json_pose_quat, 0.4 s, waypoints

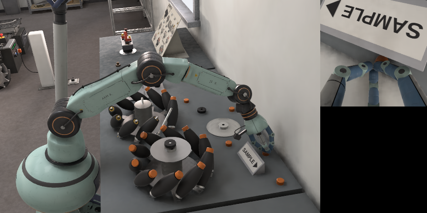R 720 -88 31, 40 -29 -87, 22 95 -21, 4, tips 0 -11 146, 8 4 146, -9 5 146. Base. Camera 273 -1148 895, 3 86 -51, 99 -8 -7
{"arm": {"position": [0.720, -0.088, 0.031], "rotation": [0.220, 0.084, 0.963, -0.130], "gripper": 0.004, "thumb": [0.000, -0.011, 0.146], "index": [0.008, 0.004, 0.146], "middle": [-0.009, 0.005, 0.146]}, "base": [0.000, 0.000, 0.000]}

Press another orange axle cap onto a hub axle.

{"arm": {"position": [0.719, -0.084, 0.029], "rotation": [0.219, 0.083, 0.963, -0.130], "gripper": 0.011, "thumb": [0.000, -0.010, 0.146], "index": [0.016, 0.011, 0.150]}}
